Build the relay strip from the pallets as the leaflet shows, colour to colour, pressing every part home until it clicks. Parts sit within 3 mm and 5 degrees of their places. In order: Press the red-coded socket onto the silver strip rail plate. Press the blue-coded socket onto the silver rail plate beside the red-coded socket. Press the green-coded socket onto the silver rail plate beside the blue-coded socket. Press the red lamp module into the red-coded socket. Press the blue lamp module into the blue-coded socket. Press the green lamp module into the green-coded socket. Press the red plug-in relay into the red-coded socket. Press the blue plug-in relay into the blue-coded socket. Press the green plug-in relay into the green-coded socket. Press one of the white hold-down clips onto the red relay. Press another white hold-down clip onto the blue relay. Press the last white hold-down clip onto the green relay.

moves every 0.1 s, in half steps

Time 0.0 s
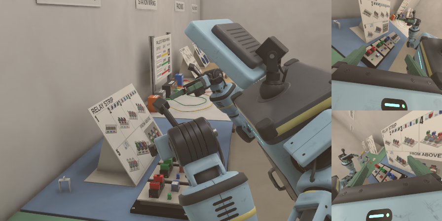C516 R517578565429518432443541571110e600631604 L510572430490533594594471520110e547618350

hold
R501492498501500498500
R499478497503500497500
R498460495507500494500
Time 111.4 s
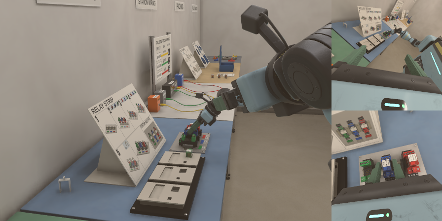C516 R530627585434573517524499597031e641580558 L539532378490534594594471520110e591568296

R501466498500498500500
R499454491500492500500
R497454480501486498500
R494462472501478498500
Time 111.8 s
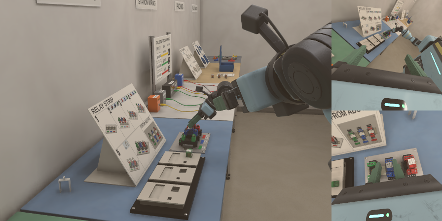C516 R530618583433573513518498598031e642576560 L539532378490533594594471520110e591568296

R493476463500472500506
R495488459500468500500
R494496455500466500500
R492498454500464500500
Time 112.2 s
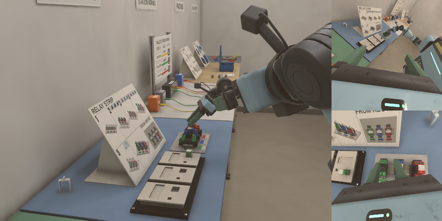C516 R529614576432574500498498600037e641573561 L539532378490534594594471520110e591568296

R493500452498464499500
R493500452498464499500
R493500452500462500500
R495500453500462500500
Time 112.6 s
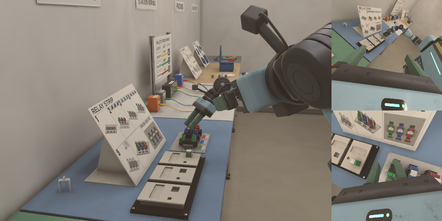C516 R527614565435574480470499595037e637572562 L539532378490534594594471520110e591568296

R495500453500464500500
R495500453500464500500
R497500454501462498500
R497500454501462498500
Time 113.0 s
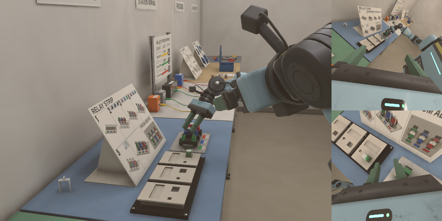C516 R526614554443574463444499583037e631573561 L539532378490534594594471520110e591568296

R497500454500464500500
R497502454500464500500
R499502454500464500500
R498502456500464500500
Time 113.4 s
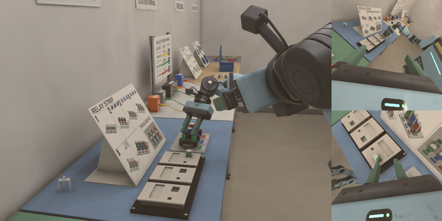C516 R525614543458574447421499561037e624575559 L539532378490534594594471520110e591568296

R498502456500464500500
R499502459500466500500
R498504461501468498500
R499510465501470498500
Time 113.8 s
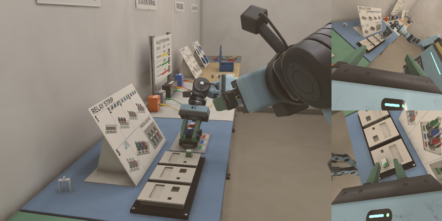C516 R524615533474574438407500538037e615578555 L539532378490534594594471520110e591568296

R497514469500474500500
R498520478500482500500
R499522487500490500500
R500516494
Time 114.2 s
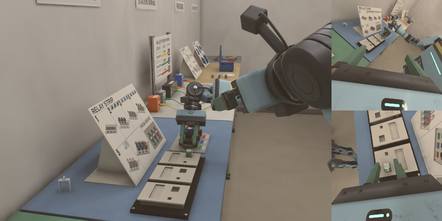C516 R524619528484574434403500524037e609580552 L539532378490534594594471520110e591568296

R500504500500498500500
hold
R500500500
hold
hold
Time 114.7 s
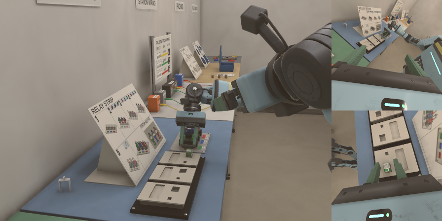C516 R524619528485574434403500523037e609580552 L539532378490534594594471520110e591568296

hold
R503510499
R506520496
R506530496
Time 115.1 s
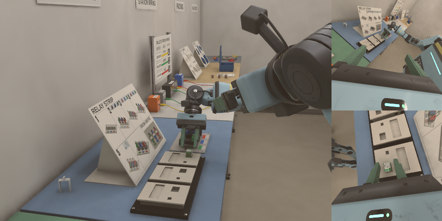C516 R525622527484574434403500523037e609581552 L539532378490534594594471520110e591568296

R503532499
R500530500
R500522500
R500514500
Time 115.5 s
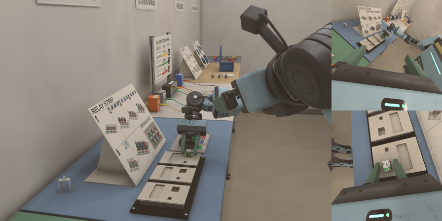C516 R525628527485574434403500523037e609583550 L539532378490534594594471520110e591568296

hold
hold
R500498500500500500462
hold
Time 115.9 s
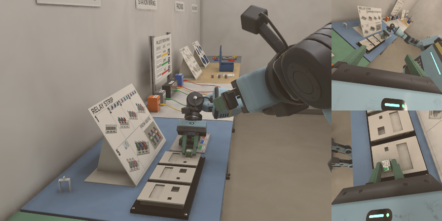C516 R525628527485574434403500523029e609583550 L539532378490534594594471520110e591568296

R500500500
hold
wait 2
R500484500
R500466500
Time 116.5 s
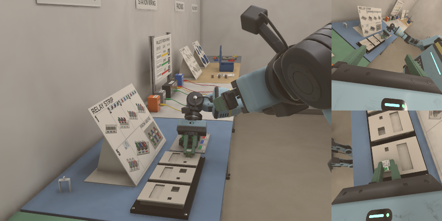C516 R525627527485574434403500523019e609583551 L539532378490534594594471520110e591568296

R500450504500504500500e507488509
R501444509500510500500
R500452515500518500500
R498464521498524499500
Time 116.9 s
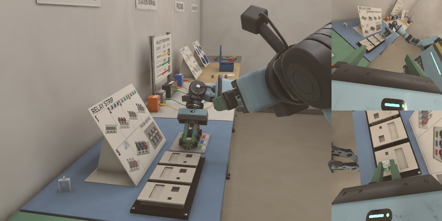C516 R525616529479574436405500530019e613579554 L539532378490533594594471520110e591568296

R499476523497528501500
R498482527499532502500
R499490530500534500500
R499494530498534499500
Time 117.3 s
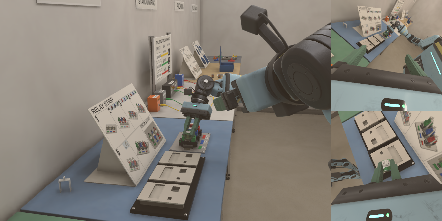C516 R525612535464574442415500552019e621576558 L539532378490533594594471520110e591568296

R498496532497534501500
R498498533499536502500
R500500532499536502500
R499500534499536502500e534494507
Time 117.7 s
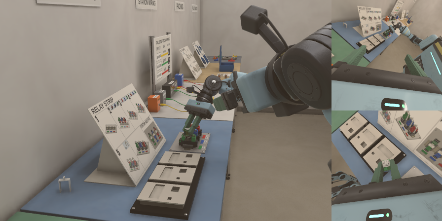C516 R524611542449573454432500573019e629573561 L539532378490533594594471520110e591568296

R499500534500536500500
R499500534500536500500
R501498535499536502500
R501500535499536502500
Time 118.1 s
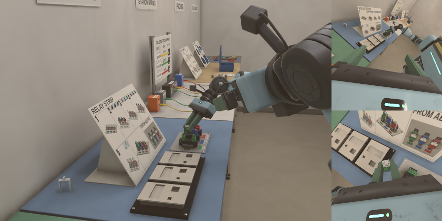C516 R525611550438572469455499589019e635571562 L539532378490533594594471520110e591568296

R501500535500536500500
R501500535500536500500
R502500533497536501500
R502502533497534501500
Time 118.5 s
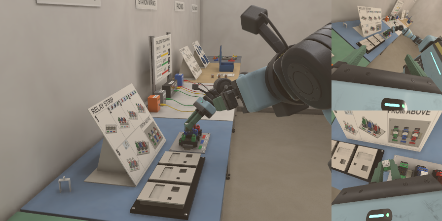C516 R525611558432572487482500598019e639571562 L539532378490533594594471520110e591568296

R502504533500534500500
R503504531500532500500
R503506529500530500500
R503510529500530500500
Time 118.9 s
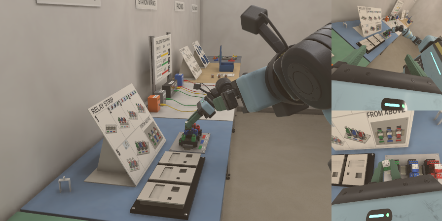C516 R526612565431572504506500600019e641573561 L539532378490534594594471520110e591568296

R504516527500528500500
R504522523499524502500
R501528513500514500500
R500530504
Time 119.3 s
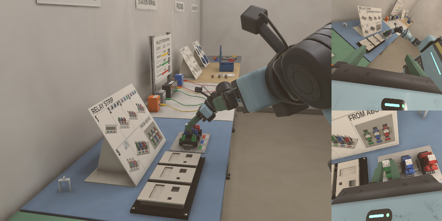C516 R526617570432572516523500597019e641578559 L539532378490534594594471520110e591568296

R499520502500502500500
hold
hold
hold
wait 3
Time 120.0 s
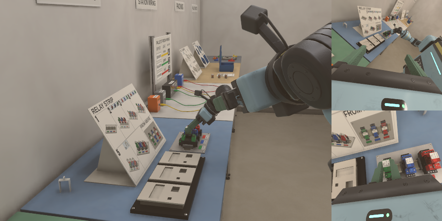C516 R526620570432572517524500597019e640579558 L539532378490534594594471520110e591568296

R502502501501498498500
R503506499503498497500
R501510498
R500514500
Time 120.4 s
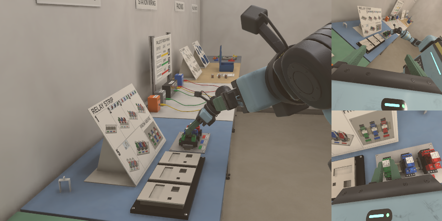C516 R527621570433572517523498597019e640579558 L539532378490534594594471520110e591568296

R500520500499500497500
R500526500497500497500
R503534499497500492500
R504540500497500490500
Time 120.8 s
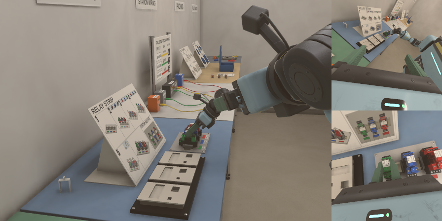C516 R526624570434574517523499597019e639580558 L540532378490533594594471520110e591568296

R506544500498502488500
R506552500496502488500
R509550499
hold
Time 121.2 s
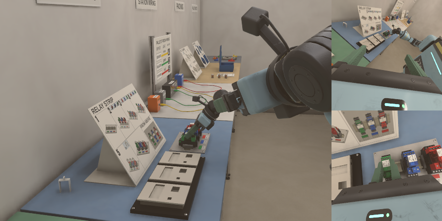C516 R526626570436575517523499597019e638580558 L540532378490533594594471520110e591568296

hold
R509536499
R506526500498500493500
R504516500500500496500
R502506501499500497500
R502496501500500500500
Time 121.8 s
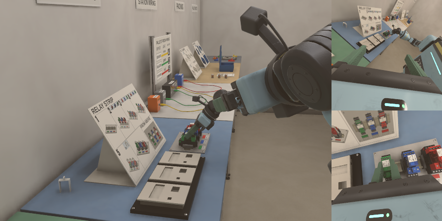C516 R526626570436575517523499597019e638580558 L539532378490533594594471520110e591568296

hold
R500494500
hold
hold
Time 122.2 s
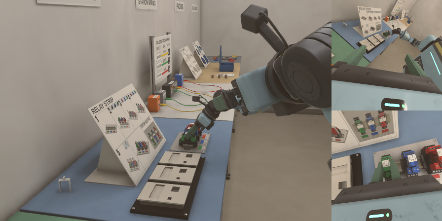C516 R526626570436575516524499597019e638580558 L539532378490534594594471520110e591568296

hold
R502498501502500501514
R502500501502500501512
R503508499
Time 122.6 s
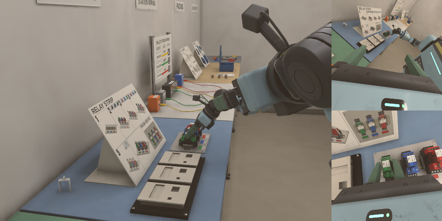C516 R526626570435574517523498597031e638580558 L540532378490533594594471520110e591568296

hold
hold
hold
hold
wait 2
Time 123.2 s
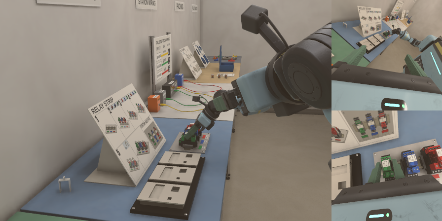C516 R526626570435575517523498597031e638580558 L539532378490534594594471520110e591568296

R500490500
R501478498
R501464498
R502454501
